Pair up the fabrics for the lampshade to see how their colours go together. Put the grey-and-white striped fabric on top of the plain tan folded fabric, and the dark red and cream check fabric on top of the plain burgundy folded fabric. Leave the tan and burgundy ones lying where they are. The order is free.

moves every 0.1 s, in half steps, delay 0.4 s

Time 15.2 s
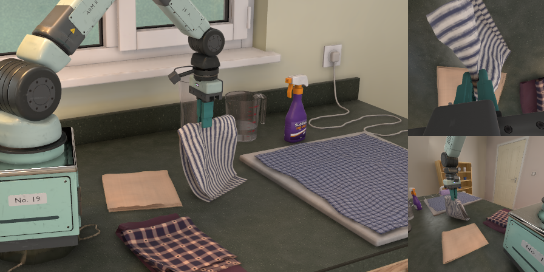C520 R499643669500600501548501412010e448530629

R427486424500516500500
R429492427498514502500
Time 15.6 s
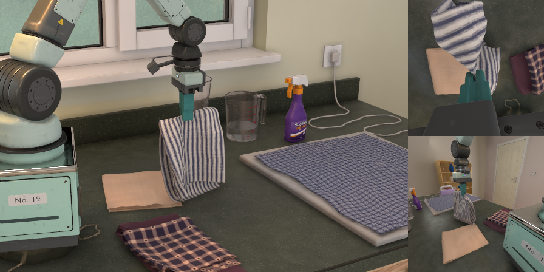C520 R488636655500600501539501408003e440520621

R443494442500508500500
R459496459500506500500
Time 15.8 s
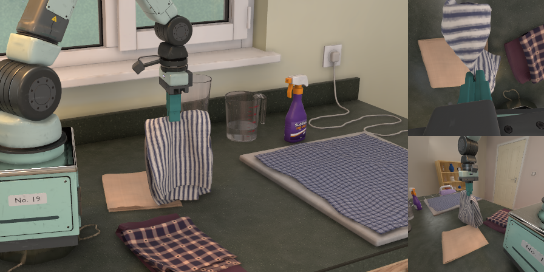C520 R478634644500600502532502405003e432514612

R476498479
hold
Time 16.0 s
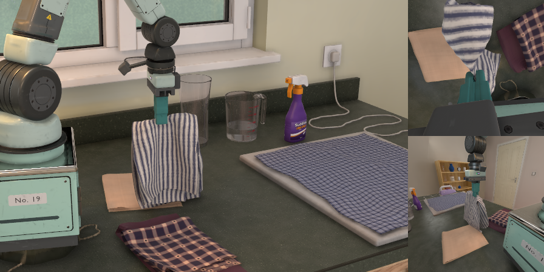C520 R470634637500600501527501404003e427510606

R500500500
hold
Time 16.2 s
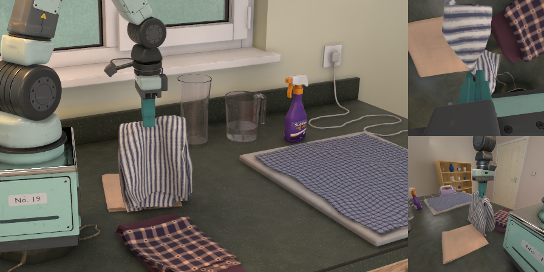C520 R464633631500600502524501403003e424509602

hold
hold
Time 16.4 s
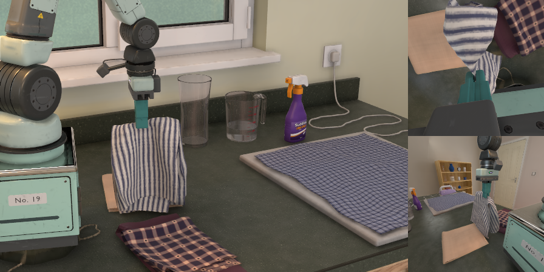C520 R463633630500600502523502403003e423508601

R495518522494502499500
R491540543486502498500e515524576
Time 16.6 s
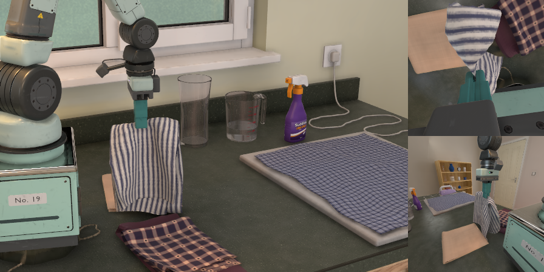C520 R463633629500600502523501403003e423508601

R488558561484500498500e515538605
R485566573486500498500
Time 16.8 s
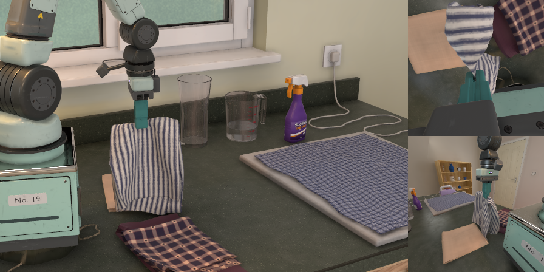C520 R463633629500600502523501403003e423508601

R482570576486500496500
R482572576484500496500
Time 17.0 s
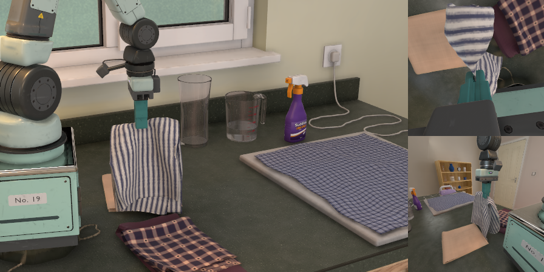C520 R462634631500600500523500403003e424509604

R485570573484500496500
R483574574484500496500
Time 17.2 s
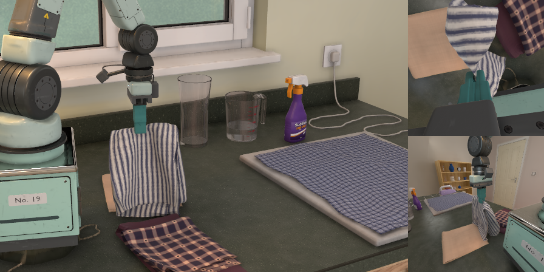C520 R461640637501600493523493403003e425513615

R483570572484500496500
R483570572484500496500
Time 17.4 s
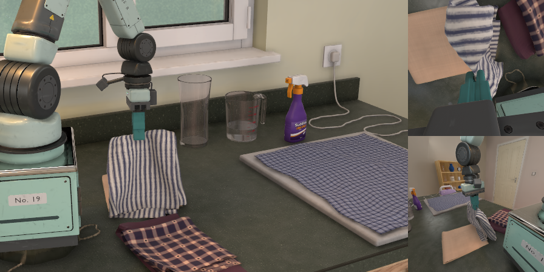C520 R459650648503599486523486404003e425523633

R483572572484500496500
R483572572484500496500
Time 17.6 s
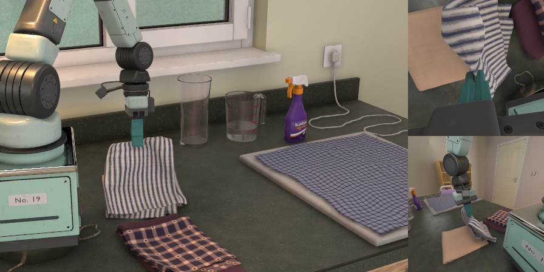C520 R457656654504598481523481404003e425527639

R486566565486500496500
R487556555486500496500
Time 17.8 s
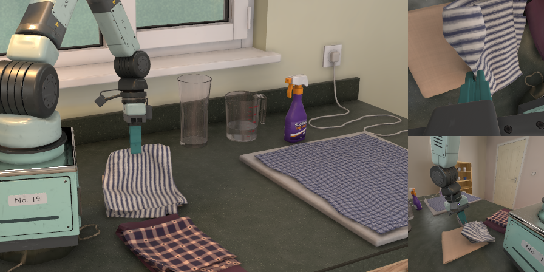C520 R455664662505597475522475406002e422536649

R490546545488500497500
R492536535490500497500
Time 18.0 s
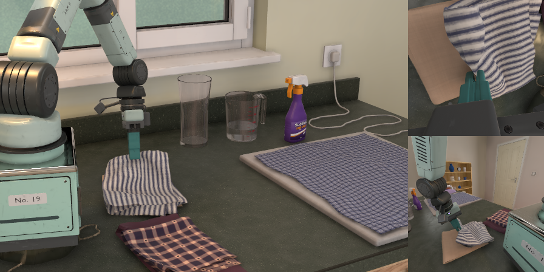C520 R454671670506595470522469407002e420546657

R496520518
hold
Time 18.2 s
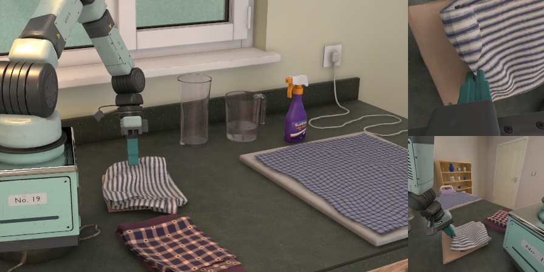C520 R452680678508593463521462410002e417561665

hold
hold
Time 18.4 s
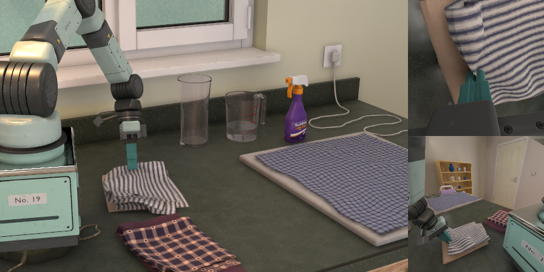C520 R451685683509591459520458412002e415568668

hold
R500500500500500500538
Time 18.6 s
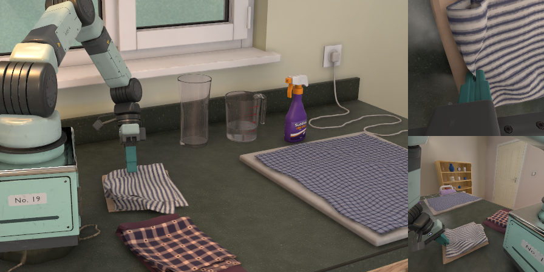C520 R450687684510590457520456412002e415569669

hold
hold
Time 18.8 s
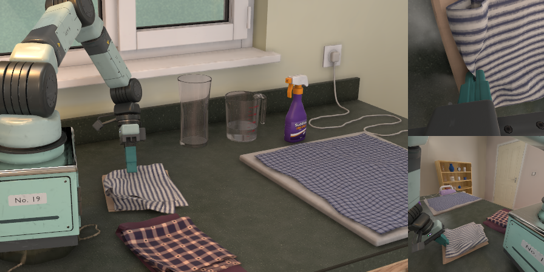C520 R450687684510590458520457412002e415569669

hold
hold
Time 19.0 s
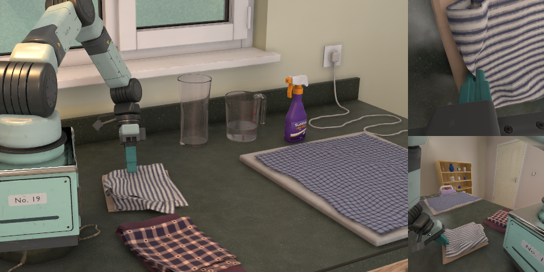C520 R450687684510590458520457412002e415569669

hold
hold
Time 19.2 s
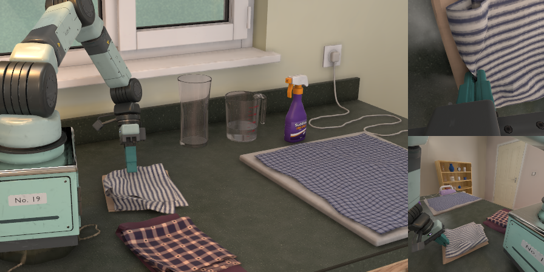C520 R450687684510590458520457412020e415569669

hold
hold
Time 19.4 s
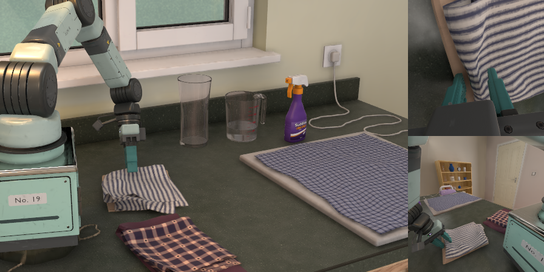C520 R450687684510590458520457412040e415569669

R498474514510500503500
R494446530520498504500
R493422537528498505500
R491410539531500508540
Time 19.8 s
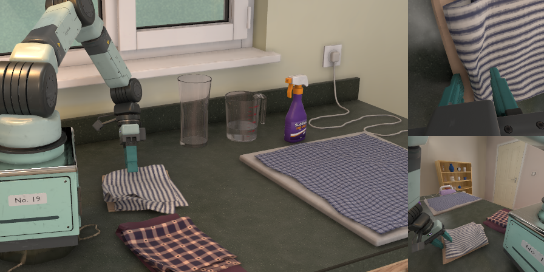C520 R450687684510590458520457412040e415569669

R491402537533502508540
R492404531533500508540
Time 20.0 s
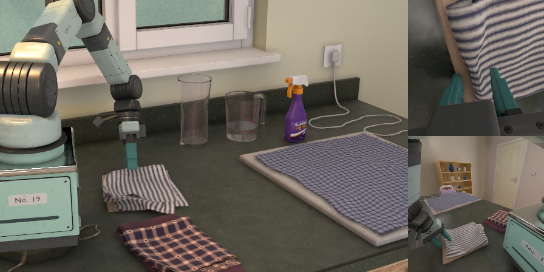C520 R449681687508593464521463409040e416563666

R495418524529500508537
R496438518526500505500
